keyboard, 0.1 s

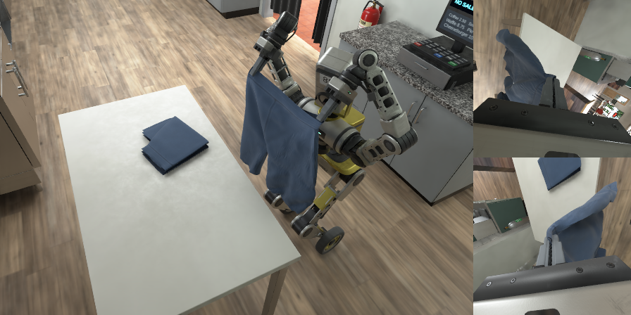R 87 664 1094, -52 78 -35, 65 62 44, 3. L 290 649 819, -51 78 -35, -64 -62 -45, 2. Base. Camera 1937, 2 72 70, 100 -3 0

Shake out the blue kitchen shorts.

R> d2 f16 w1 i1 l1 x3 L> d2 f16 s1 i1 l2 x2
